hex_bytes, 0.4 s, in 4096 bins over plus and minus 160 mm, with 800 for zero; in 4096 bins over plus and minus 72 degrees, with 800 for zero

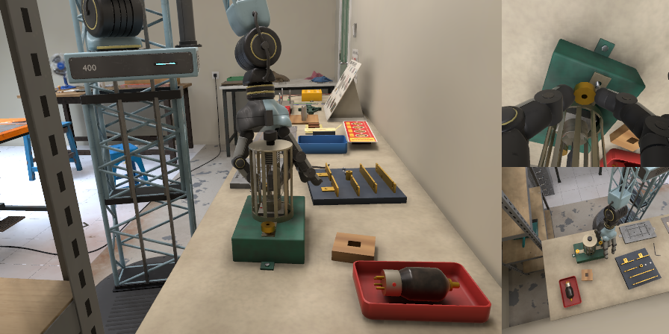R 23 288 776, 4 98 -19, 98 0 20, 20, tips 0 -24 175, 30 96 176, 0 20 177, -30 102 174. Base. Camera 380, -1 31 95, 100 5 0

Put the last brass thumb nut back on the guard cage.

7C98AA80F7FA802802F6C800800800800800800800800800800800800800800800
